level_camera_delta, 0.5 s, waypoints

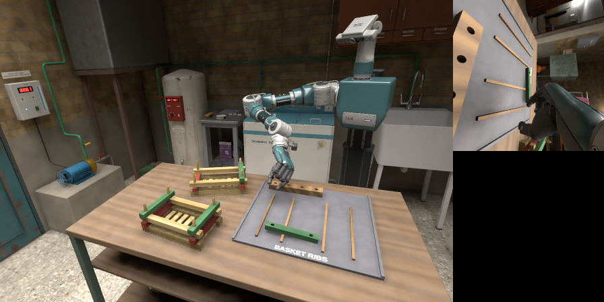R 152 468 800, -54 79 -29, 47 0 -88, 21, tips 15 22 124, 15 72 126, 7 44 74, -10 40 66, -21 39 59. Base. Camera 1427, -2 38 93, 100 6 0

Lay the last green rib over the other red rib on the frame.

R522510391499567502501t500499500i500500500m500500500l500500500
